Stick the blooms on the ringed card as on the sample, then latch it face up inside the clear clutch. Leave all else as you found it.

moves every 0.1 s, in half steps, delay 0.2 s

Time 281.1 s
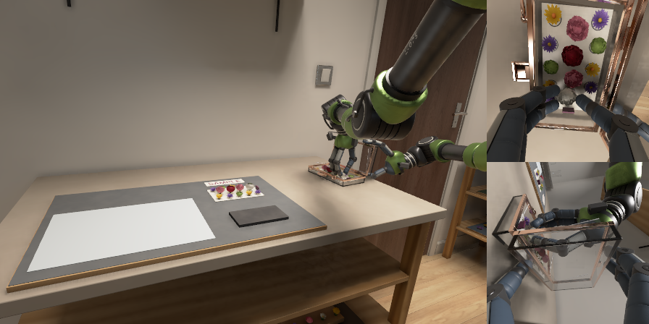C516 R614565504401489507511401507104t500439646i512560647m488560647e673531417 L593576497500600500588500547020t500519645i512481647m488481646e574515402

Lt500501500i500500499
Lt500497499i500503499m500501500
Lt500493498i500504499m500502499
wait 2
Li500505499m500503499
hold
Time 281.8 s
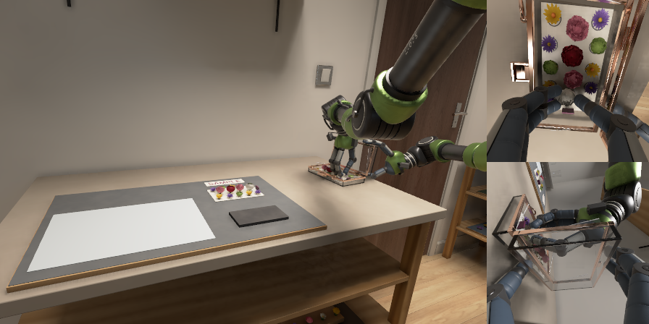C516 R614565504401489507511401507104t500439646i512560647m488560647e673531418 L593576497500600500588500547016t500517645i512484647m488484646e574515402

L498498495
L498494495
L499490497
L499488497
L502488496
L504492493
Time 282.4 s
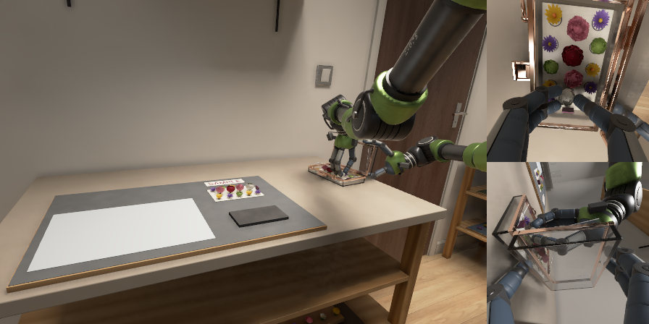C516 R614565504401489507511401507104t500439646i512560647m488560647e673531417 L593575497500600500588500547015t500516645i512484647m488484646e574515402

L506496492
L506502492
L504506493
L500508496
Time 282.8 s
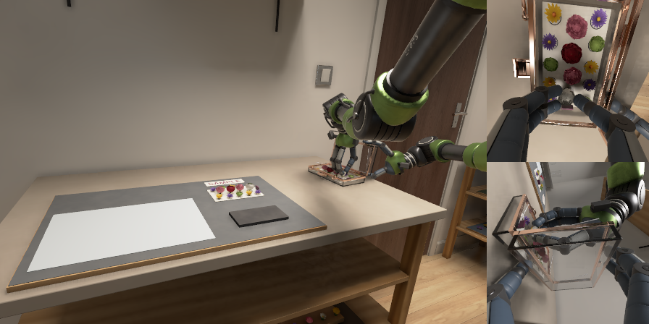C516 R614565504401489507511401507104t500439646i512560647m488560647e673531417 L594574497500600500588500547015t500516645i512484647m488484646e574516401

L499506497
hold
hold
hold
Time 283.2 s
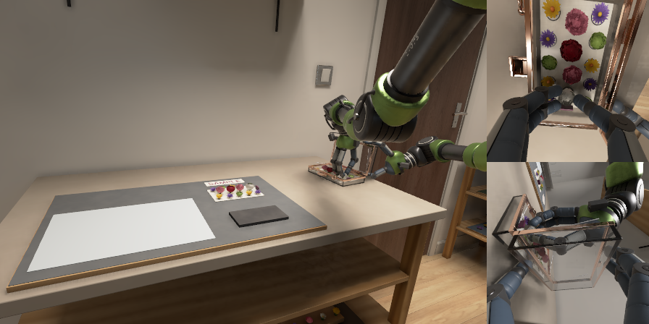C516 R614565504401489507511401507104t500439646i512560647m488560647e673531417 L594576496500600500588500547015t500516645i512484647m488484646e574516401

Lt500498499i500502499m500502499
Lt500500499i500500501m500500501
Lt500502500i500498500m500498500
Lt500503500i500497500m500497500
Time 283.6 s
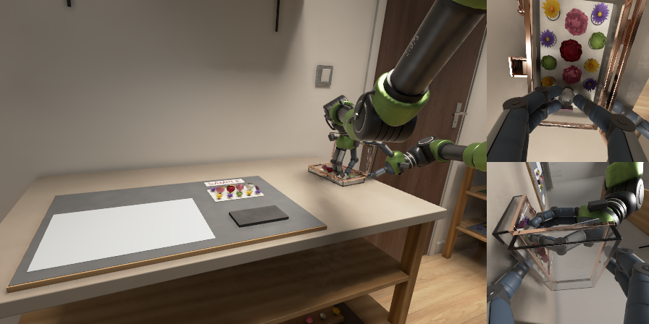C516 R614565504401489507511401507104t500439646i512560647m488560647e673531417 L594576496500600500588500547015t500517645i512484647m488484646e574516401

Lt500504501i500496500m500495500
Lt500503500i500496500m500496500
Lt500503500
Li500497500
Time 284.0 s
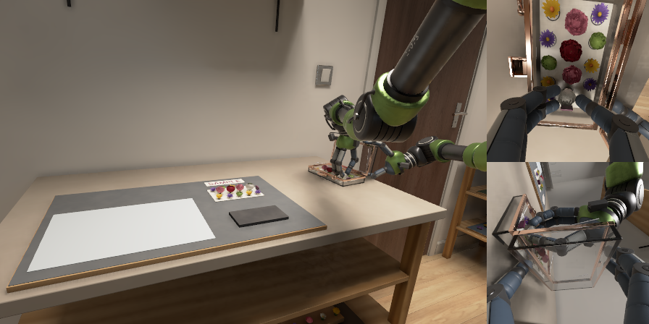C516 R614565504401489507511401507104t500439646i512560647m488560647e673531417 L594576496500600500588500547022t500520645i512481647m488481646e574516401

L497488496i500497500
L496472495i500497500
L483464489
L466474479i500500499
L461490475i500501500
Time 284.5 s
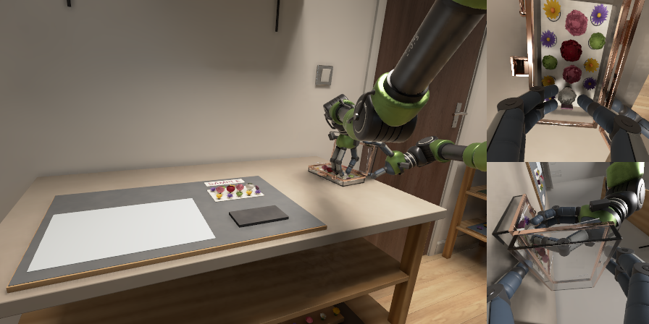C516 R614565504401489507511401507104t500439646i512560647m488560647e673531417 L594574496500600500588500547026t500522645i512478647m488479646e574516401

L470504480
L485508490
L496508495
L499506497t500501501
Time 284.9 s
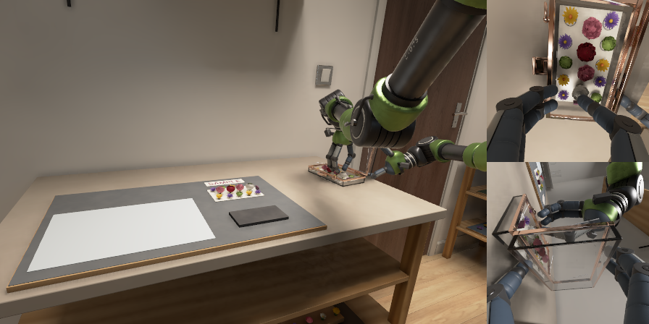C516 R614565504401489507511401507104t500439646i512560647m488560647e673531417 L589572493500600500588500547026t500522645i512478647m488479646e572519398

hold
Ri500490501 L499492497
L499478497
L517462493
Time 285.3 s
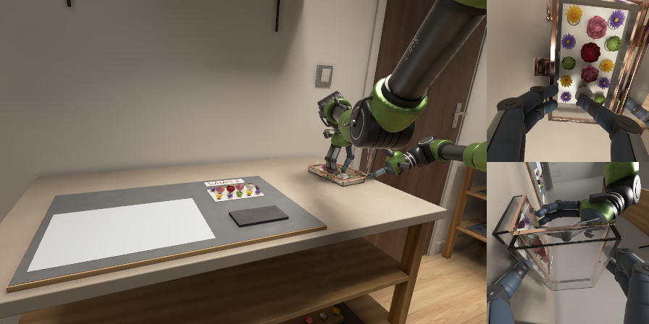C516 R614565504401489507511401507104t500439646i512560647m488560647e673531417 L588573493500600500588500547027t500522645i512478647m488479646e572519398

L549448485
L561452483
L544468485
L520484492
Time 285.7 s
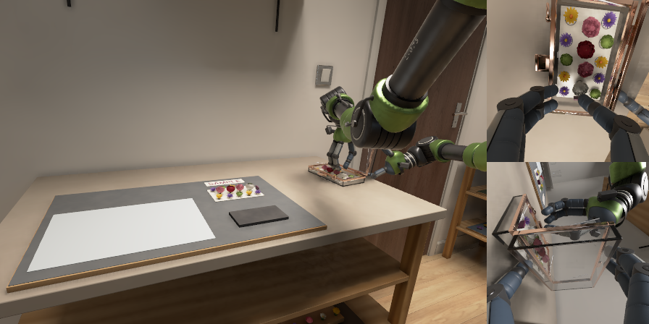C516 R614565504401489507511401507104t500439646i512560647m488560647e673531417 L591568492500600500588500547027t500523646i512478647m488479646e573519397

hold
hold
hold
L474490498
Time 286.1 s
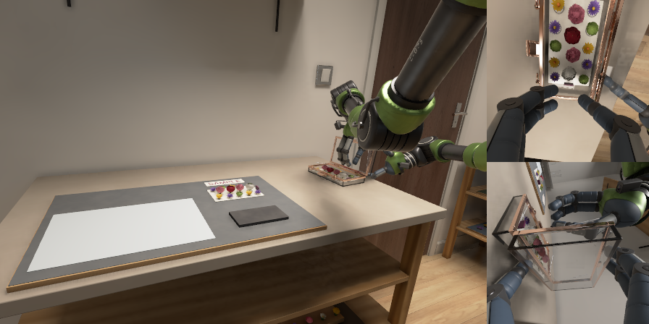C516 R614565504401489507511401507104t500439646i512560647m488560647e673531418 L597564491500600500588500547027t500523646i512478647m488479646e575520397

L446482496
L410482495
L386488493
L372496493
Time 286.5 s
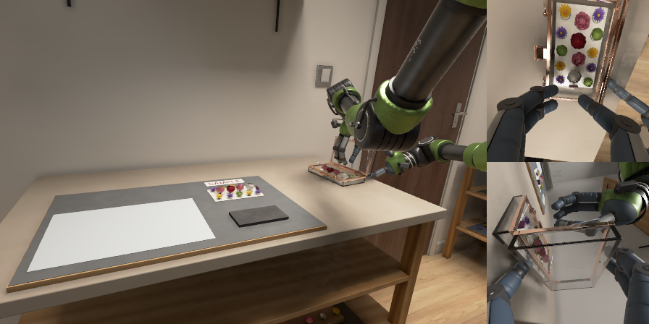C516 R614565504401489507511401507104t500439646i512560647m488560647e673531417 L592562491500600500588500547027t500523646i512478647m488479646e574520397

L370498494
L387498494
L410498495
L444498495
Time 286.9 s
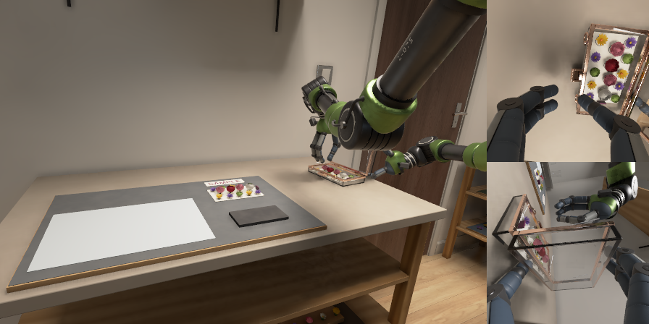C516 R614565504401489507511401507104t500439646i512560647m488560647e673531417 L571562490501600500588499547027t500523646i512478647m488479646e565520397

hold
hold
hold
hold
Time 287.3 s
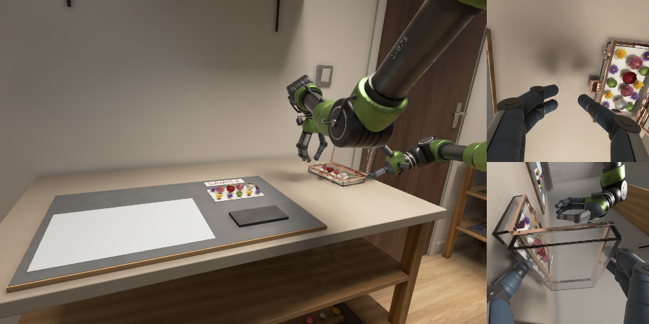C516 R614565504401489507511401507104t500439646i512560647m488560647e673531417 L562562490500600500588500547027t500523646i512478647m488479646e560519397

hold
Li500499500m500499501
Lt500512502i500488502m500487503
Lt500539502i500464502m500464502
Lt500562492i500439493m500439493
Lt500561484i500434482m500434482
Lt500547478i500455482m500455482
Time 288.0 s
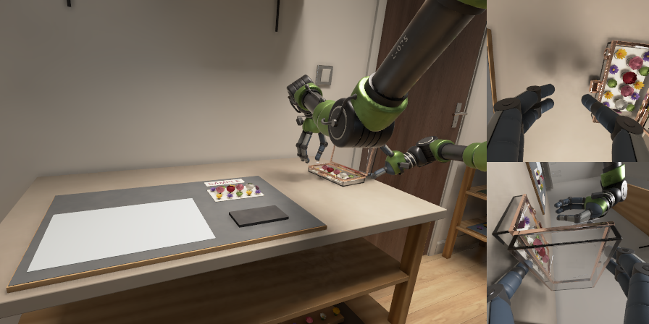C516 R614565504401489507511401507104t500439646i512560647m488560647e673531417 L562562490500600500588500547050t500535648i512467649m488467649e560519397

Lt500526484i500472484m500472484
hold
hold
L498506492502500501500t500496502i500504502m500504501
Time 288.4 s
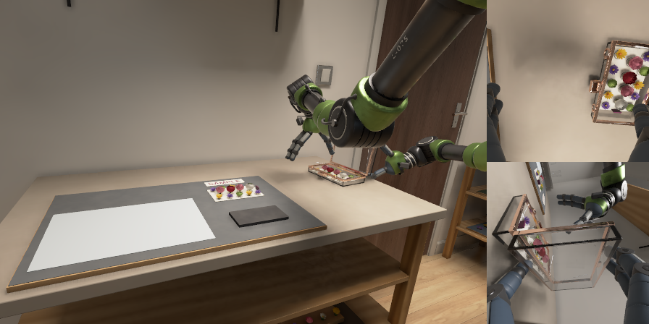C516 R614565504401489507511401507104t500439646i512560647m488560647e673531417 L562562490500600500588500547126t500599630i512404633m488404633e560519397

R499498497501500498500 L495512484504500502500t500487509i500514508m500514508
R496494495505500491500 L494518472505500503500
R492492494509500482500 L494520460505500503500t500488508i500511506m500512507
R487490491513500475500 L494518447507498504500t500497502i500503502m500504503
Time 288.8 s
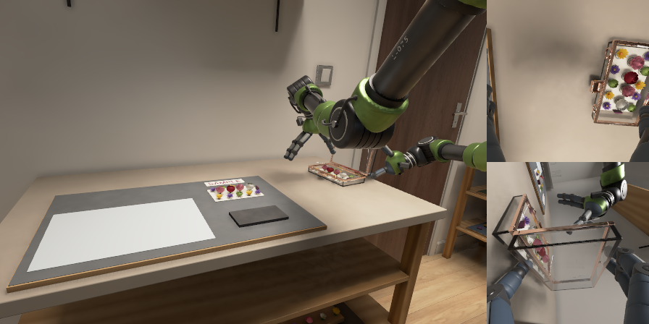C516 R614565504401489507511401507104t500439646i512560647m488560647e673531417 L562562489500600501588500547126t500598630i512403632m488403632e561520396

R485488490515500472500 L494516435507498504500t500495503i500504503m500504503
R483488489516500470500 L493510428509498505500t500499501i500501501m500500501
R483488489517500468500 L492504430509498505500t500496502i500502501m500502501
R482490488520500467500 L491500441511498506500t500498502i500502502m500502502
